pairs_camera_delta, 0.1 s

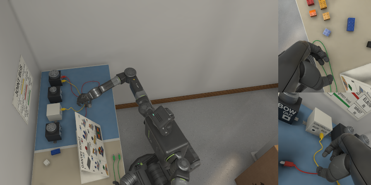R -436 104 1802, -11 56 82, -98 -18 -1, 15, tips 15 26 124, 15 67 125, 6 44 75, -10 41 66, -22 39 60. L -142 559 1375, -50 0 86, -23 -96 -14, 31, tips 15 -24 124, 23 -70 125, 6 -70 125, -10 -41 66, -21 -39 60. Base. Camera 1652, 3 -61 -79

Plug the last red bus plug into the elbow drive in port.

R: position x=+8 y=+7 z=-6 rotation rx=+4.3 ry=-3.4 rz=-7.9 grip=+1 thumb thumb_x=+0 thumb_y=+0 thumb_z=+0 index index_x=+0 index_y=+0 index_z=+0 middle middle_x=+0 middle_y=+0 middle_z=+0 ring ring_x=+0 ring_y=+0 ring_z=+0 little little_x=+0 little_y=+0 little_z=+0 | L: position x=+11 y=+16 z=-21 rotation rx=-3.6 ry=+2.1 rz=+5.2 grip=-1 thumb thumb_x=+0 thumb_y=+0 thumb_z=+0 index index_x=+0 index_y=+0 index_z=+0 middle middle_x=+1 middle_y=+0 middle_z=+0 ring ring_x=+0 ring_y=+0 ring_z=+0 little little_x=+0 little_y=+0 little_z=+0 | base forward=+0 left=+0 turn_left=+0.0
